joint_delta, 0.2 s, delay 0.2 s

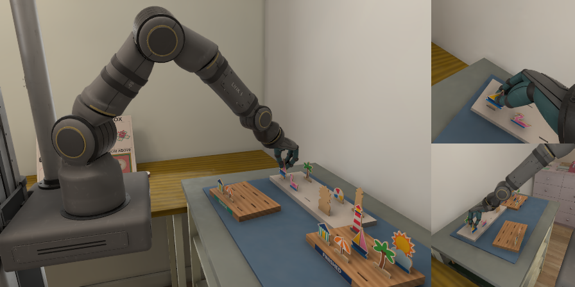R joints 22 35 33 107 -25 1 27, 566 124 68, 4 34 -94, 100 5 6, 0, tips 13 35 105, 18 46 105, 4 46 105. Torso joints 533. Base. Camera 198 -697 396, 19 94 -28, 98 -21 -4

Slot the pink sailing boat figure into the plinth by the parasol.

R533477542499506533497501t501508498i500496498m500498499 B500500500
